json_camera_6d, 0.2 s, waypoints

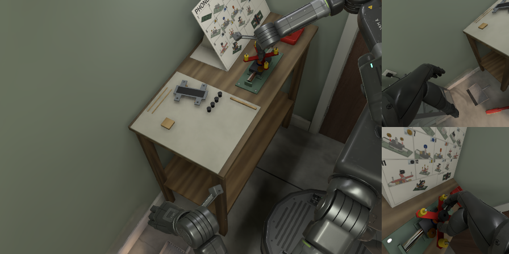R 279 -295 1359, 11 51 85, 17 -86 49, 40, tips 14 19 124, 24 74 126, 6 74 126, -10 41 60, -22 40 55. L -40 267 956, 11 54 84, 82 43 -38, 96, tips 15 12 123, 21 -106 124, 4 -106 125, -13 -107 122, -28 -104 102. Base. Camera 1926, -10 -54 -84
{"right": {"position": [0.279, -0.295, 1.359], "rotation": [-0.979, -0.089, 0.183, 0.169, -0.857, 0.487], "gripper": 0.040, "thumb": [0.014, 0.019, 0.124], "index": [0.024, 0.074, 0.126], "middle": [0.006, 0.074, 0.126], "ring": [-0.010, 0.041, 0.060], "little": [-0.022, 0.040, 0.055]}, "left": {"position": [-0.040, 0.267, 0.956], "rotation": [0.567, -0.723, 0.394, 0.817, 0.432, -0.382], "gripper": 0.096, "thumb": [0.015, 0.012, 0.123], "index": [0.021, -0.106, 0.124], "middle": [0.004, -0.106, 0.125], "ring": [-0.013, -0.107, 0.122], "little": [-0.028, -0.104, 0.102]}, "base": [0.000, 0.000, 0.000]}

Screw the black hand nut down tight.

{"right": {"position": [0.280, -0.296, 1.360], "rotation": [-0.919, 0.375, -0.123, -0.383, -0.775, 0.503], "gripper": 0.039, "thumb": [0.015, 0.019, 0.124], "index": [0.024, 0.074, 0.126], "middle": [0.006, 0.074, 0.125], "ring": [-0.010, 0.040, 0.065], "little": [-0.021, 0.040, 0.058]}, "left": {"position": [-0.040, 0.267, 0.956], "rotation": [0.567, -0.722, 0.395, 0.817, 0.432, -0.382], "gripper": 0.096, "thumb": [0.015, 0.012, 0.123], "index": [0.021, -0.106, 0.124], "middle": [0.004, -0.106, 0.125], "ring": [-0.013, -0.107, 0.122], "little": [-0.028, -0.104, 0.102]}, "base": [0.000, 0.001, 0.000]}
